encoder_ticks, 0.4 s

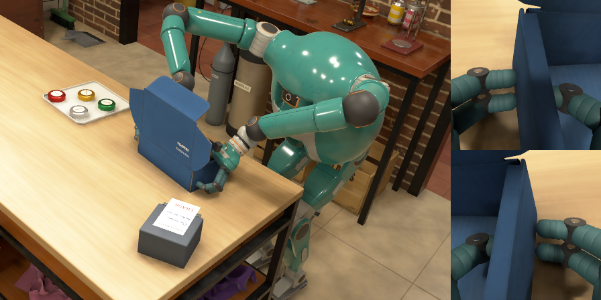R joints 121 67 -99 109 -137 45 -2, 656 -117 813, 69 24 -68, 21 -97 -13, 17, tips 0 -18 129, 12 16 130, -12 16 130. L joints 135 60 -117 114 -144 50 23, 638 104 815, 74 -15 -66, -9 -99 12, 12, tips 0 14 127, 12 -15 131, -12 -15 130. Torso joints 330. Base. Camera 1459 979 1716, -61 -58 -54, -75 64 15
3424,2808,919,3291,494,2557,2022,17,0,-18,129,12,16,130,-12,16,130,3590,2727,713,3344,414,2612,2306,12,0,14,127,12,-15,131,-12,-15,130,330,0,0,2048

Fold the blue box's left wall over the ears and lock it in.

3421,2816,926,3305,474,2562,2033,35,0,-25,129,12,24,130,-12,30,130,3594,2741,706,3362,379,2603,2322,32,0,24,130,12,-25,130,-12,-25,130,329,0,0,2048
